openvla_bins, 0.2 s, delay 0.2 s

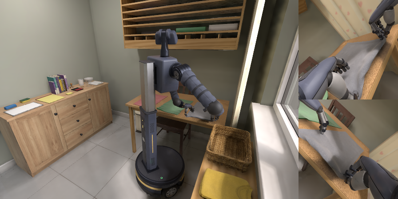R 583 189 1393, 8 83 55, 26 -55 80, 0, tips 14 42 123, 21 53 126, 5 47 124, -13 47 121, -27 49 109. L 407 137 1511, 30 81 50, -83 48 -29, 66, tips 18 -3 121, 21 -84 125, 4 -84 126, -13 -85 121, -28 -87 109. Base. Camera 788, -3 -92 -39

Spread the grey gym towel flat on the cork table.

128 127 127 130 128 128 0 128 128 128 128 128 128 128 128 128 128 128 128 128 128 128 128 128 128 128 128 128 185 127 127 128 128 128 128 128 128 128 128 128 128 128 128 128 128 128 128
